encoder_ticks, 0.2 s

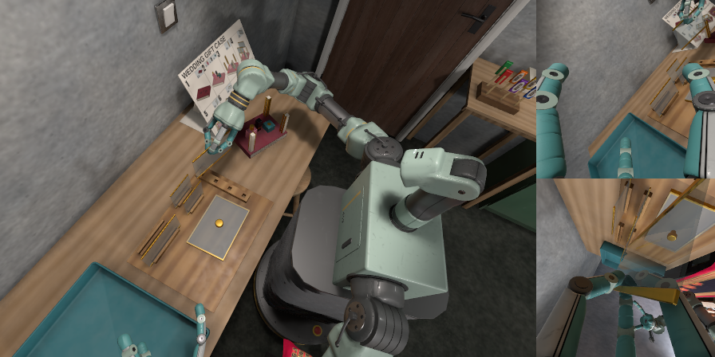R joints 74 49 -50 108 -108 87 55, 528 -138 249, 29 67 -68, -91 41 1, 0, tips 0 -10 146, 6 4 145, -5 4 146. L joints 19 46 32 119 -103 87 -142, 458 338 322, 68 -73 -7, -73 -67 -10, 142, tips 0 82 147, 71 -41 147, -71 -41 147. Torso joints 282. Camera 332 302 928, 1 -50 -86, -96 -24 13
2895,2608,1479,3279,817,3041,2673,0,0,-10,146,6,4,145,-5,4,146,2264,2571,2414,3399,880,3041,430,142,0,82,147,71,-41,147,-71,-41,147,282

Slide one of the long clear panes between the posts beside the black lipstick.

2876,2707,1511,3293,872,3056,2617,6,1,6,137,-11,-6,133,10,-9,133,2264,2571,2414,3399,880,3041,430,142,0,82,147,71,-41,147,-71,-41,147,282
